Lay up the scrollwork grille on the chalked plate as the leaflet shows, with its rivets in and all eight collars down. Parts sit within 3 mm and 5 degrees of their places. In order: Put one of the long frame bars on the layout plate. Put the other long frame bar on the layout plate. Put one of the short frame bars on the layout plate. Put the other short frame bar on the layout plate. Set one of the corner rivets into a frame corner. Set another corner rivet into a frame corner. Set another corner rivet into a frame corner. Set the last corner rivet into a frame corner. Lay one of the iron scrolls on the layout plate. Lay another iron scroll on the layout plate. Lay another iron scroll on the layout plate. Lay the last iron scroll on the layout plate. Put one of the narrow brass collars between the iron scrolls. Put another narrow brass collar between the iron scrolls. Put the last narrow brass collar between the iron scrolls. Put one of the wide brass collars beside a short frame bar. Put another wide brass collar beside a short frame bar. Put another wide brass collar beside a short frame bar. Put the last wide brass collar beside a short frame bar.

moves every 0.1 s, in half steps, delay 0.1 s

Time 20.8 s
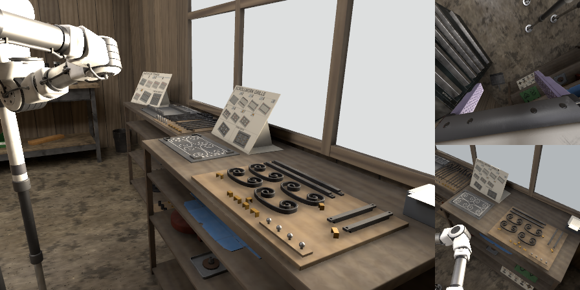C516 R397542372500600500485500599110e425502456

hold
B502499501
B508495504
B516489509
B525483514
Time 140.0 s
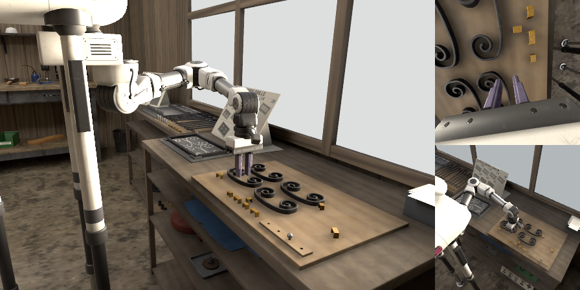C516 R522593482500600501413500450024e480518565

R528500393
R528500393
R528500393500500500500
R530500392
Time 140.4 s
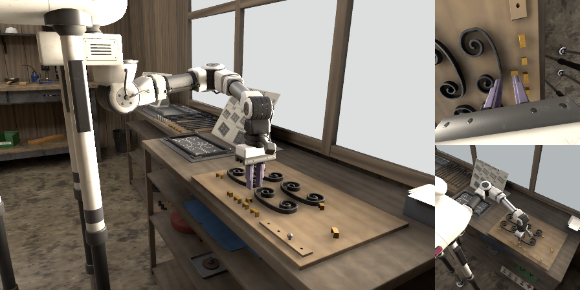C516 R527593459500600501413500450024e496520547

R530500392
R528500393
R528500393
R529500395
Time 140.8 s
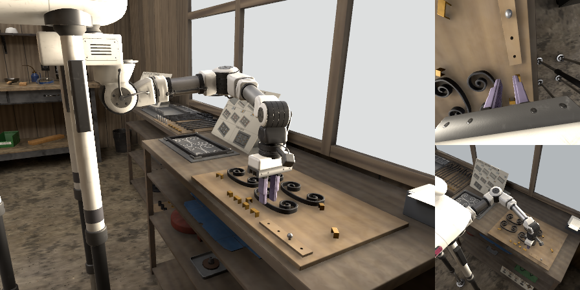C516 R533593437500600501413500450024e507521526

R527500400
R525500408
R521500424
R517502442
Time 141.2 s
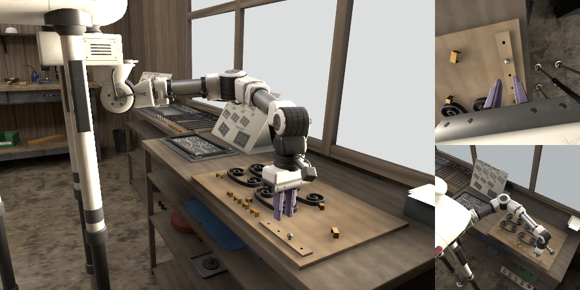C516 R539592416499600501413500450024e512523505

R511504465
R505506484
R502504495
R499504498
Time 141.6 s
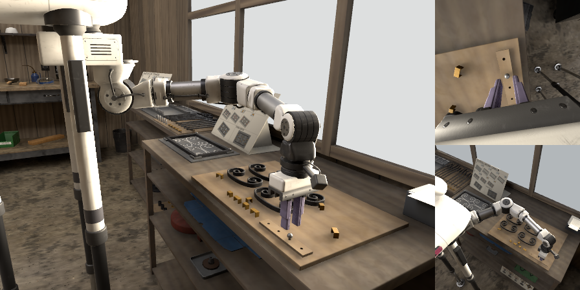C516 R541593409500600501413500450024e513525496

hold
hold
hold
R501512502502500499500
R501524502
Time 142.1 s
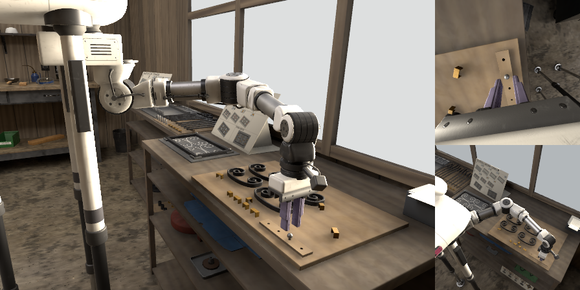C516 R540594409500600500413500450024e513525495

R500528500
R502522499
R500518500
R500514500
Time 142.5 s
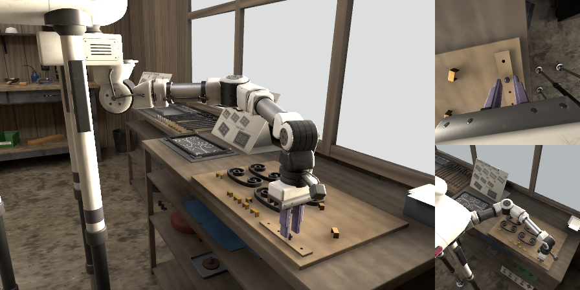C516 R541599409500600501413501450024e513527495

R500510500
R500506500
hold
hold
